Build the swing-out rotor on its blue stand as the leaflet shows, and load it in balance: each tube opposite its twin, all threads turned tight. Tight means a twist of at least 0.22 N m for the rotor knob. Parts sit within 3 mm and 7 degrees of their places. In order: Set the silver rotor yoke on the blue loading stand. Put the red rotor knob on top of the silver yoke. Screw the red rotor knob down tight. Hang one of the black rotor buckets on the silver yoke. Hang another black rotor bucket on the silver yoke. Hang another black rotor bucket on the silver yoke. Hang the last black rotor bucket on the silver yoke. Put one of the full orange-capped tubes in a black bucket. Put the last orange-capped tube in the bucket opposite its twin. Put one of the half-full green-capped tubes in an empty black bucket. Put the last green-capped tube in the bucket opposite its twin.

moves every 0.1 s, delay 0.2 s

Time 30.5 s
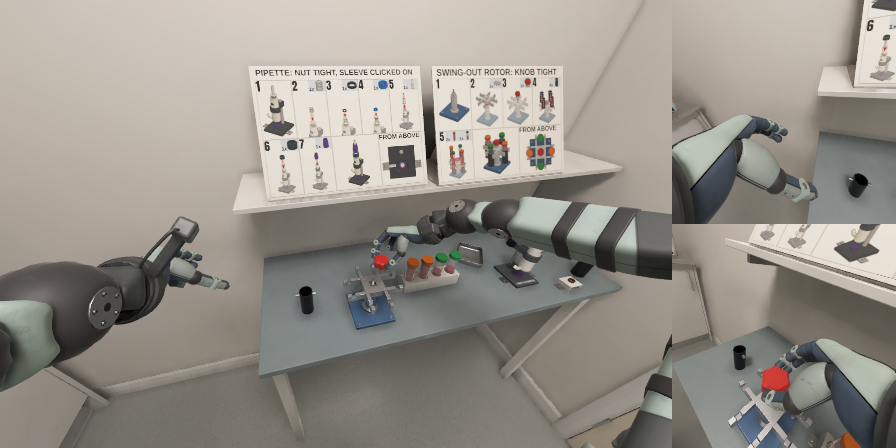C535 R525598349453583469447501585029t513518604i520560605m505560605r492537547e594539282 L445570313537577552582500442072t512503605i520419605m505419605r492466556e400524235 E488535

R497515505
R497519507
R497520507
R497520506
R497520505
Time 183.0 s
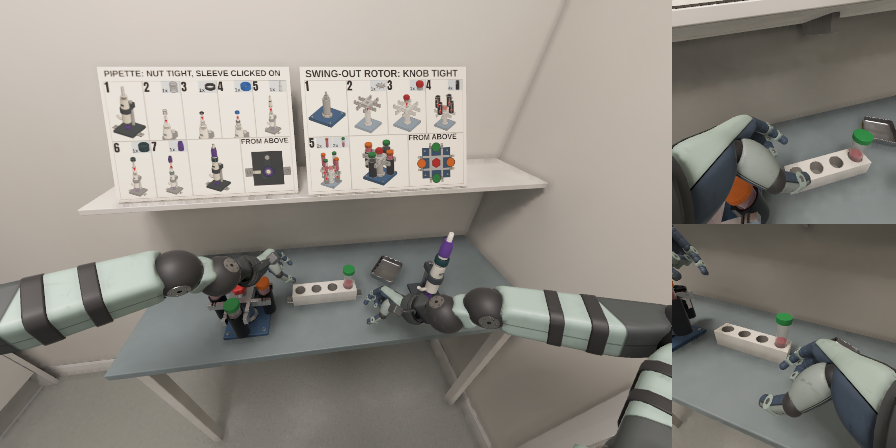C535 R518632337436577498497500600027t512512605i513566605m505536562r492534555e609570284 L470612352562576519529500404031t513490604i513431605m505464562r492466555e397553271 E488535

L543509518501500498500
L540508517
L531506512501500499500
L519504507
L509503503501500499500
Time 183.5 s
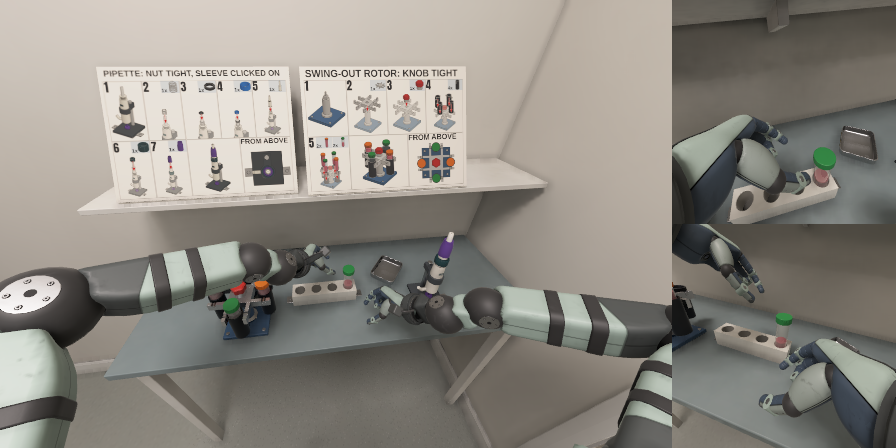C535 R518632337436576498497500600027t512512605i513566605m505536562r492534555e609570283 L494617362564574519529500404031t513490604i513431605m505464562r492466556e418557286 E488535

L505501501
L501500500
hold
hold
hold
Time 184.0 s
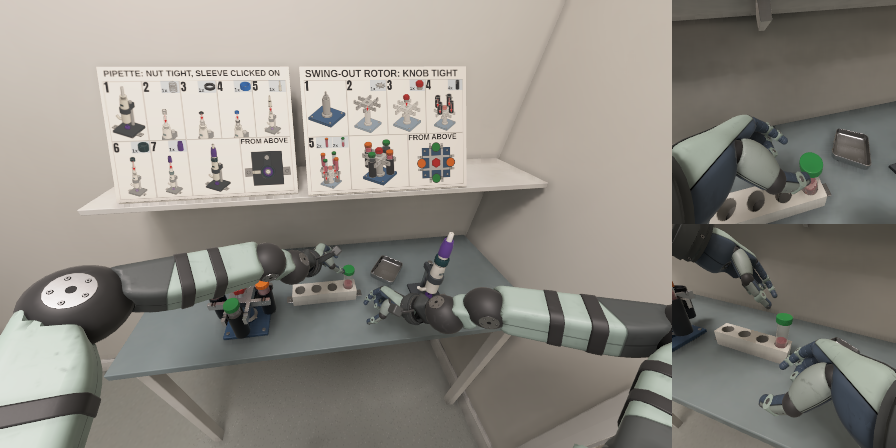C535 R518632337436577498497500600027t512512605i513566605m505536562r492534555e609570284 L499618364565573520529500404031t513490604i513431605m505464562r492466556e424559289 E488535

hold
hold
L498499498
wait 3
L504506499
L508512499t500499500i500501500
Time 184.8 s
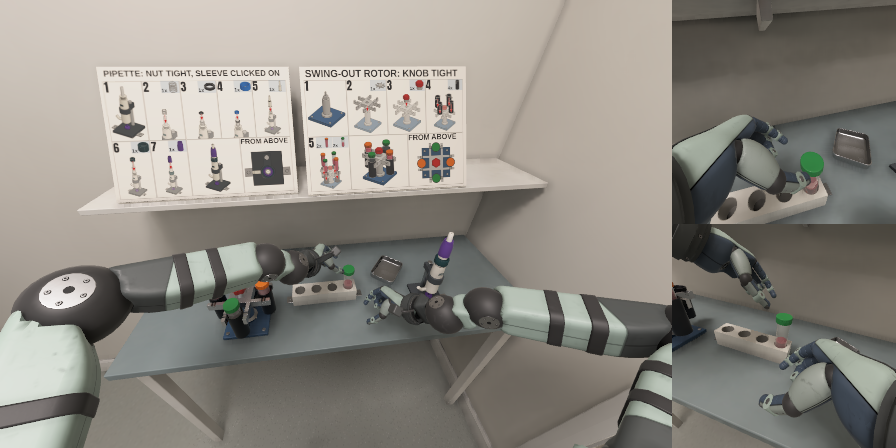C535 R518632337436576498497500600027t512512605i513566605m505536562r492534555e609570284 L498618364565573520529500404031t513490604i513431605m505464562r492466556e423559288 E488535

L511515501t500496500i500503500e510514507
L512515503t500491499i500508499m500500498r500500498e512516508
L511513502t500498500i500502500m500499500r499500500
L507508501t500497500i500503500m500500501
L503504500t500497500i500504500r500500501
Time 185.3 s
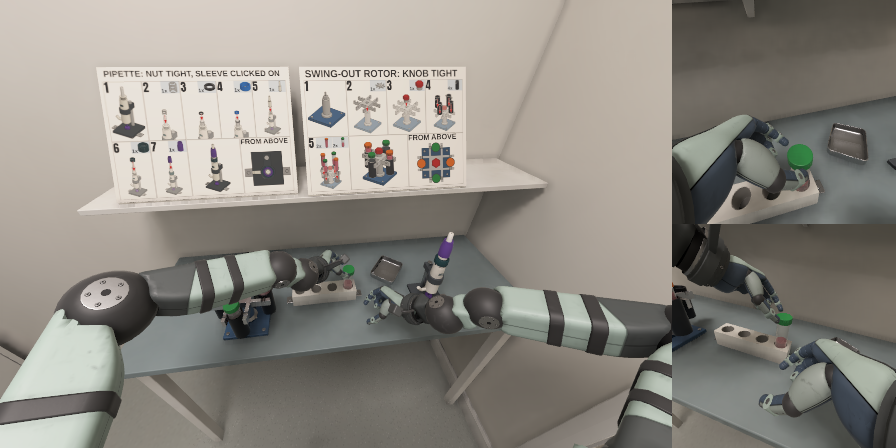C535 R518632337436576498497500600027t512512605i513566605m505536562r492534555e609570284 L503625365565573519529500404025t513487604i513434605m505464562r492466555e427564291 E488535

L500500499
Lt500496500i500504500
Lt500499500i500502500
Lt500494499i501506499m500500498r500500498
L499496499t500492498i501509498m500500497
L499491499t500491498i501510498r500500497
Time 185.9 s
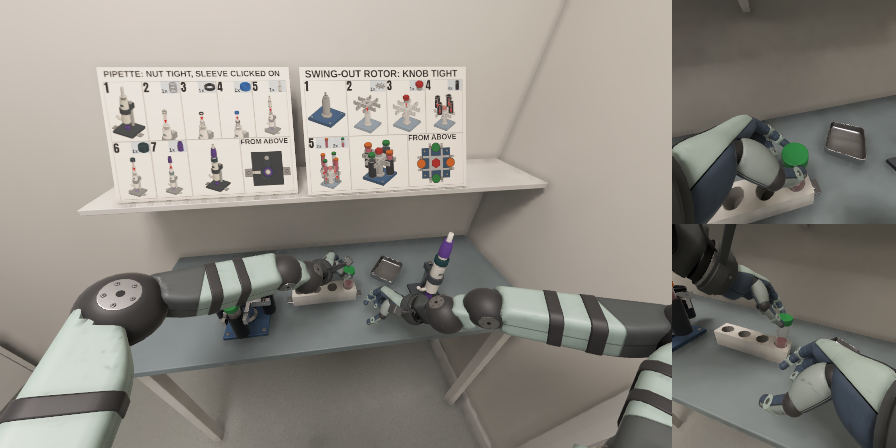C535 R518632337436576498497500600027t512512605i513566605m505536562r492534555e609570284 L505627365565573520529500404020t513483604i513438605m505464563r492466556e429566292 E488535

L499483499m500500497
L500477498t501491499r500500498
L500471498m500500497r500500498
L497468499500499500500t501490498r500500498
L489471499500495500500t501490498m500500497r500500498
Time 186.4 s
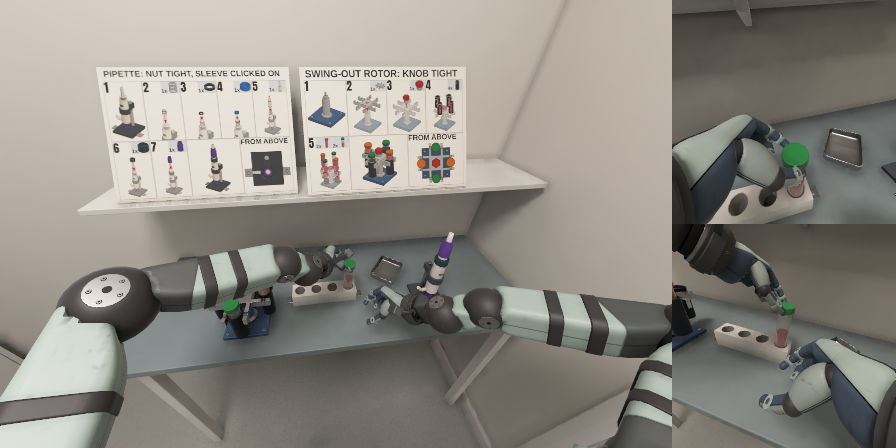C535 R518632337436576498497500600027t512512605i513566605m505536562r492534555e609570284 L506620365565573520529500404018t513482604i513440605m505464558r492466552e429562291 E488535

L478477498500491500500r500500498
L465482498500488500500
L455485497500486499500i501510498m500499498r500499498
L452487496500485499500
L451487495500485500500e479493488
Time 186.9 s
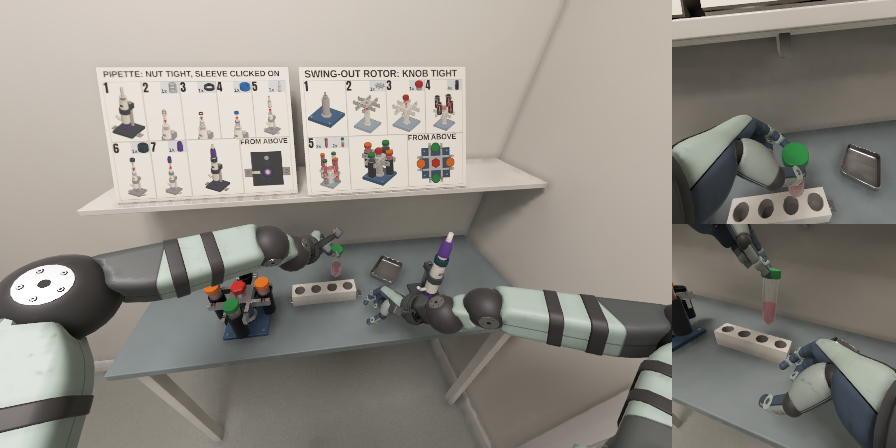C535 R518632337436576498497500600027t512512605i513566605m505536562r492534555e608570284 L493607366561573529543500410018t513482604i513440605m505463555r492466549e425553287 E488535

L452488493500485500500e481494488
L453487492500485500500r500499499e483492487
L452487491500484500500e484491487
L452487490500484500500e485492487
L453487490499485500500e486494487
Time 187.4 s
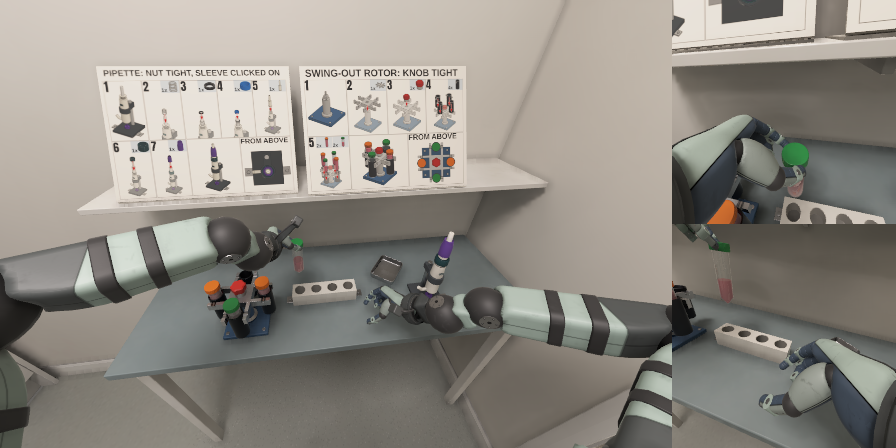C535 R518632337436576498497500600027t512512605i513566605m505536562r492534555e609570284 L467599363551573546567500426018t513482604i513440605m505463553r492464547e413547279 E488535

L453488490499486500500
L452490491500490500500
L455494492500495501500
L466498495500498501500
L478501497500499500500
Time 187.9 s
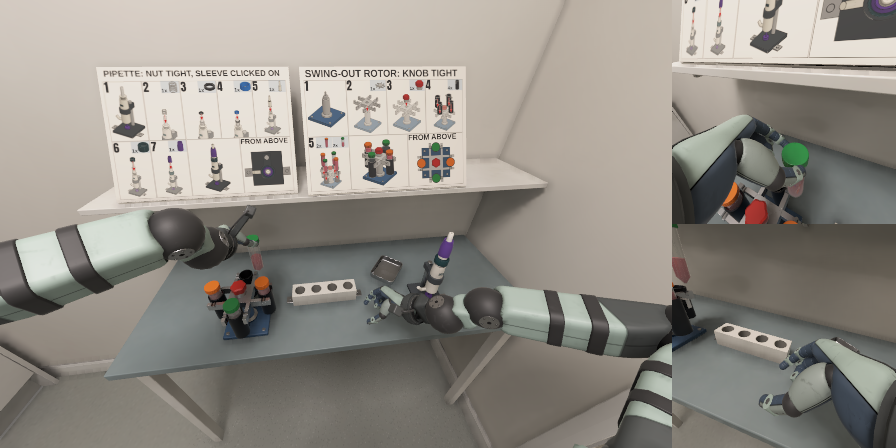C535 R518632337436576498497500600027t512512605i513566605m505536562r492534555e609570284 L440593359538573557583500444018t513482604i513440605m505463553r492464547e403544270 E488535

L488502498
L494502498
hold
L499499499
L499499499
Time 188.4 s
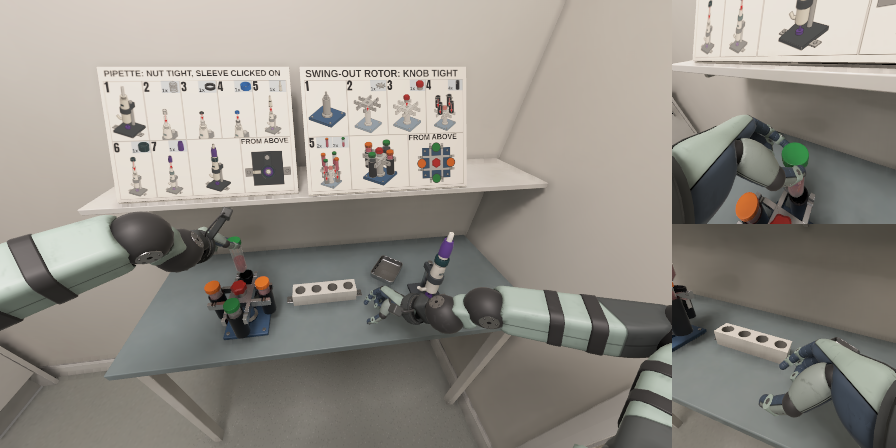C535 R518632337436576498497500600027t512512605i513566605m505536562r492534555e609570284 L431594358537573557584500445018t513482604i513440605m505463553r492464547e397546265 E488535

hold
hold
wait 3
L501499499
hold
hold
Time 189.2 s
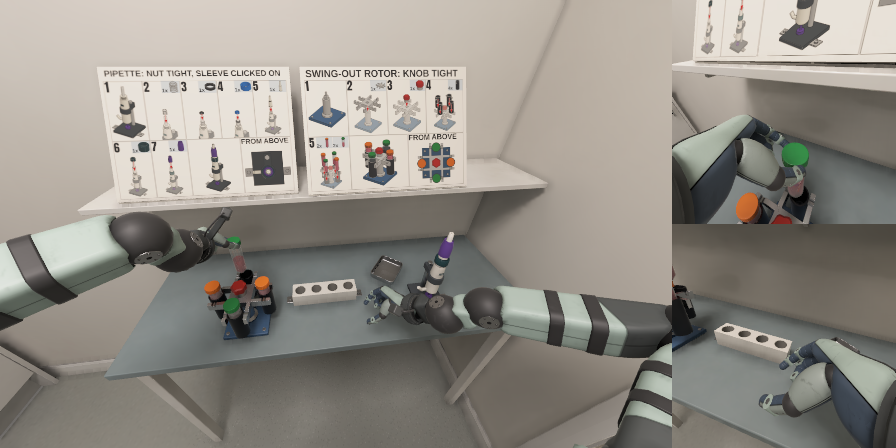C535 R518632337436577498497500600027t512512605i513566605m505536562r492534555e609570284 L431594358537573557584500445018t513482604i513440605m505463553r492464547e396546265 E488535

hold
L501504499501500500500
L502509499502500500500
L502512499502500500500
L500513500
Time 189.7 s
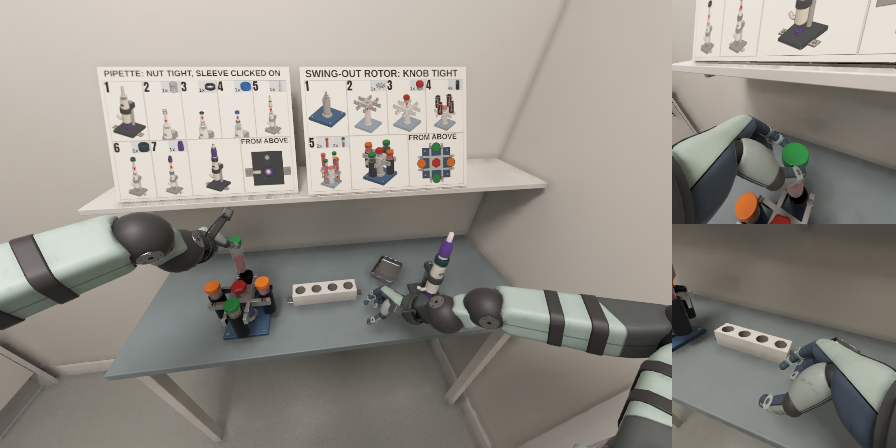C535 R518632337436577498497500600027t512512605i513566605m505536562r492534555e609570284 L431595359537573558584500445018t513482604i513440605m505463553r492464547e397546265 E488535

L499519499501500499500
L500525499
L500527499500500500500
L500528499e498516508
L499523499e497515506
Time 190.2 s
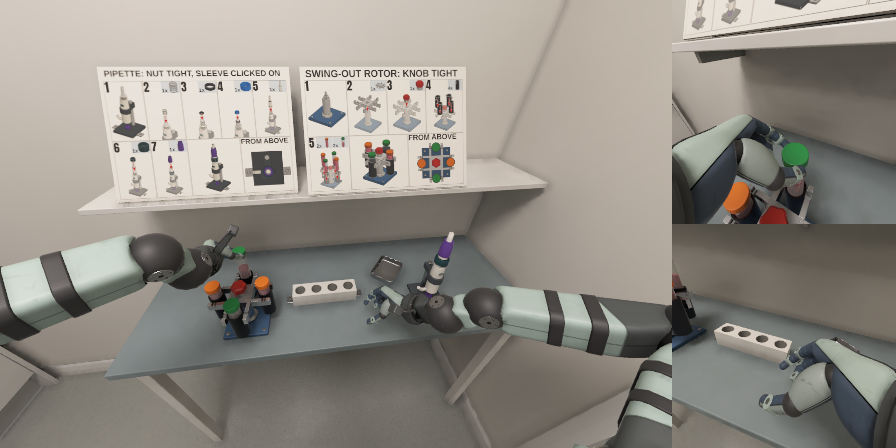C535 R518632337436576498497500600027t512512605i513566605m505536562r492534555e609570284 L432603359538571559584501445018t513482604i513440605m505463553r492464547e395550268 E488535

L499517499
L500510498
L500506498
L500503499
hold
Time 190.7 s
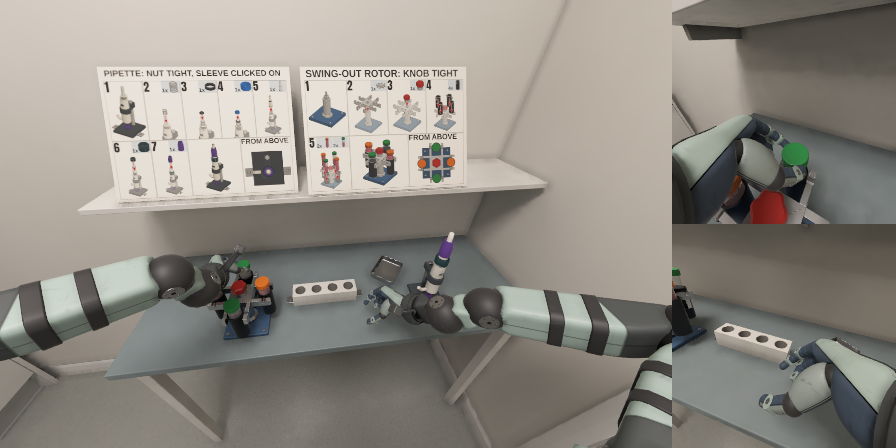C535 R518632337436577498497500600027t512512605i513566605m505536562r492534555e609570284 L432616359538571559584501445018t513482604i513440605m505463553r492464547e395556270 E488535

hold
hold
Lt501495499i501505499
Lt501500500i500501500
L498496497t500501500i500499500
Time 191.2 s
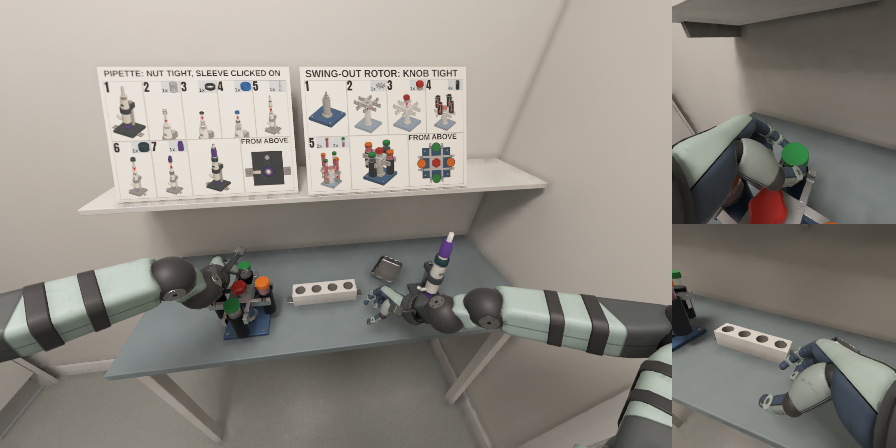C535 R518632337436577498497500600027t512512605i513566605m505536562r492534555e609570284 L432617359538572559584501445018t513482604i513440605m505463553r492464547e395557271 E488535

L497491494500501500500
L495483489500505500500t500501500i500499500
L492476483499510501500t500502500i500498500m500500501r500501501
L490470476499515501500t500505500i500496500m500501505r500501504
L488467470498518501500i500496500m500501506r500501504
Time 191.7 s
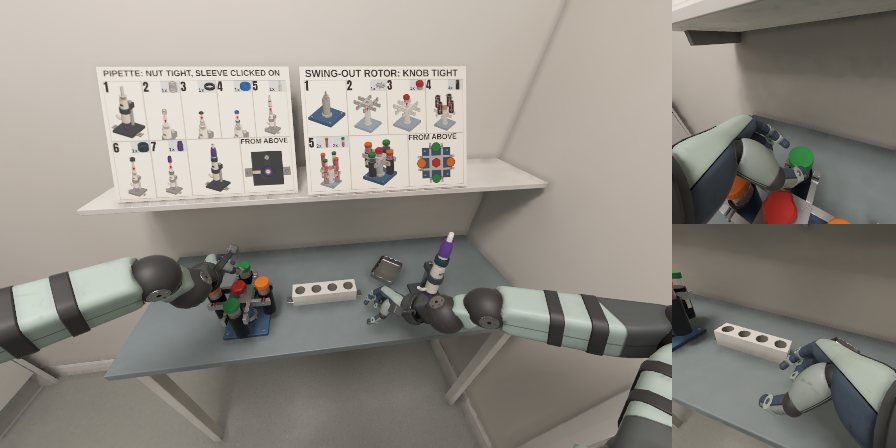C535 R518632337436576498497500600027t512512605i513566605m505536562r492534555e609570283 L430612356541572557581501441021t513483604i513438605m505463553r492464547e392555267 E488535

L488467468498518502500m500501506r500501505
L489467467499518502500m500500504r500501504
L491468467499519501500m500500503r500501504
L491469468498518501500
L493474473499515502500
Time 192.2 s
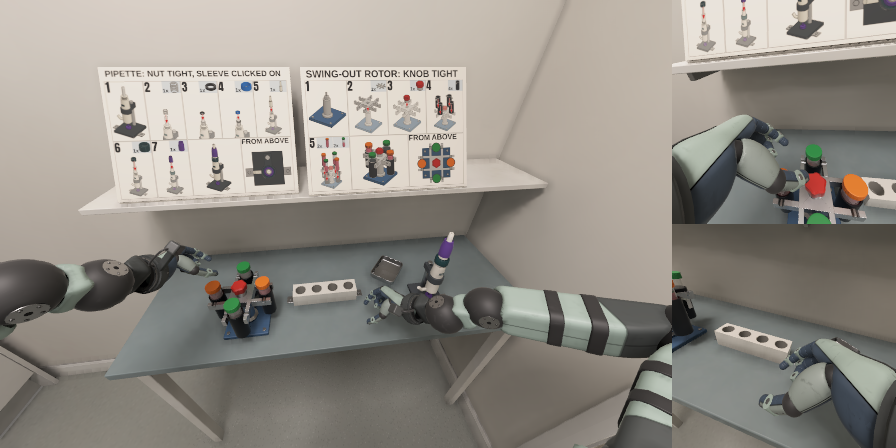C535 R518632337436577498497500600027t512512605i513566605m505536562r492534555e609570284 L425596341553575541560501420026t513488604i513434605m505464561r492466553e379555243 E488535

L496481480499511502500
L498490489499506501500
hold
hold
hold
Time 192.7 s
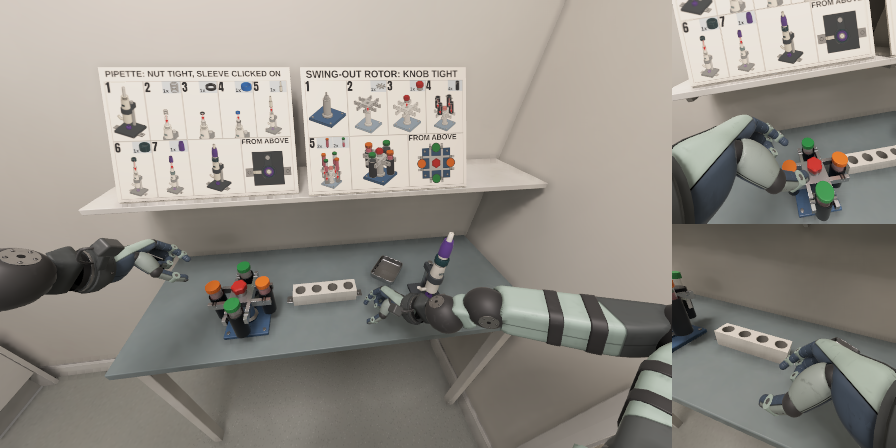C535 R518632337436577498497500600027t512512605i513566605m505536562r492534555e609570284 L422585328559577525539500408027t513488604i513434605m505464562r492466555e375557231 E488535

hold
hold
hold
hold
hold
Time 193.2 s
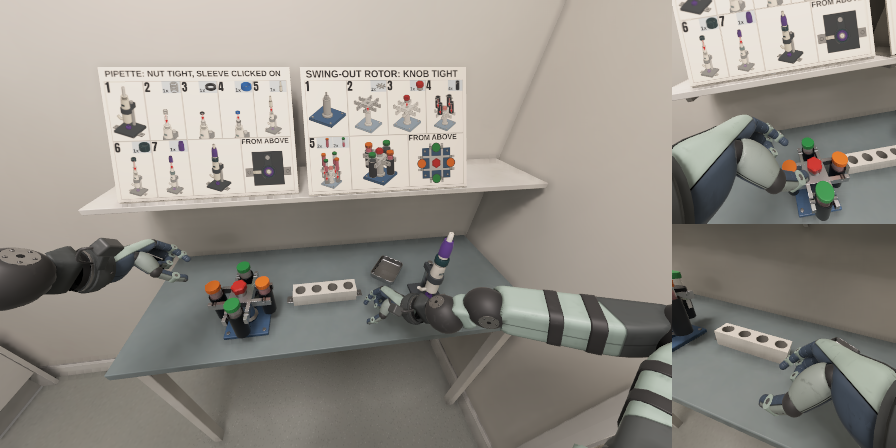C535 R518632337436577498497500600027t512512605i513566605m505536562r492534555e609570284 L422585328559577525539500408027t513488604i513434605m505464562r492466555e375557231 E488535

hold
hold
hold
hold
hold
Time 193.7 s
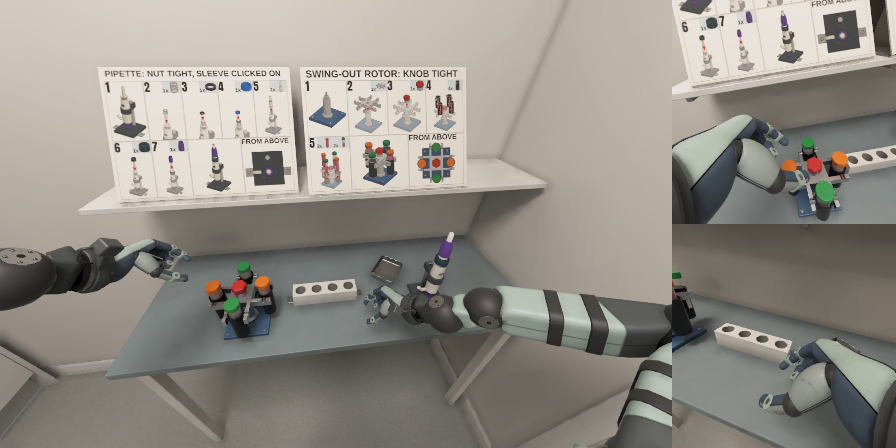C535 R518632337436577498497500600027t512512605i513566605m505536562r492534555e609570284 L422585328559577525539500408027t513488604i513434605m505464562r492466555e375557231 E488535

done
